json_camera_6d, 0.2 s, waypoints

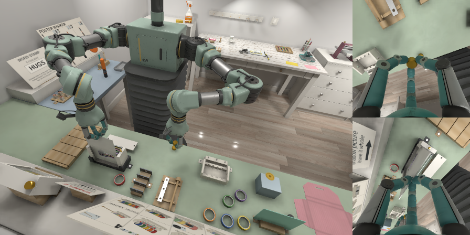R -317 72 666, -7 73 68, 29 -63 72, 0, tips 0 -7 146, 6 5 145, -4 5 146. L -2 113 754, -7 73 68, -98 -17 9, 20, tips 0 19 146, 15 -8 147, -15 -9 145. Base. Camera 742, 6 -73 -68
{"right": {"position": [-0.317, 0.072, 0.666], "rotation": [-0.953, -0.249, 0.170, 0.293, -0.631, 0.718], "gripper": 0.000, "thumb": [0.000, -0.007, 0.146], "index": [0.006, 0.005, 0.145], "middle": [-0.004, 0.005, 0.146]}, "left": {"position": [-0.002, 0.113, 0.754], "rotation": [-0.184, 0.660, -0.728, -0.981, -0.174, 0.090], "gripper": 0.020, "thumb": [0.000, 0.019, 0.146], "index": [0.015, -0.008, 0.147], "middle": [-0.015, -0.009, 0.145]}, "base": [0.000, 0.000, 0.000]}

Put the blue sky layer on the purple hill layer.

{"right": {"position": [-0.318, 0.085, 0.678], "rotation": [-0.954, -0.247, 0.172, 0.292, -0.628, 0.721], "gripper": 0.029, "thumb": [0.000, 0.018, 0.129], "index": [-0.020, -0.012, 0.121], "middle": [0.023, -0.013, 0.119]}, "left": {"position": [-0.003, 0.113, 0.754], "rotation": [-0.184, 0.660, -0.728, -0.981, -0.174, 0.090], "gripper": 0.005, "thumb": [0.001, 0.009, 0.142], "index": [0.006, -0.002, 0.143], "middle": [-0.004, -0.002, 0.140]}, "base": [0.000, 0.000, 0.000]}
